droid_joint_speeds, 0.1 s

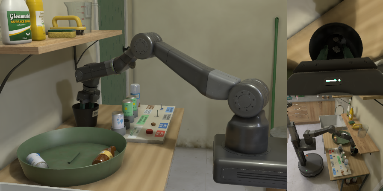R joints 19 75 30 -1 59 6, 793 -332 64, 25 -11 -96, -41 -91 0, 47. Torso joints 458. Base. Camera 189 1131 538, 20 -95 -24, -98 -21 -1

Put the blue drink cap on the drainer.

[-0.03, -0.25, 0.06, -0.03, 0.09, 0.03, 0.57, -0.001, 0.000, 0.000, 0.00]
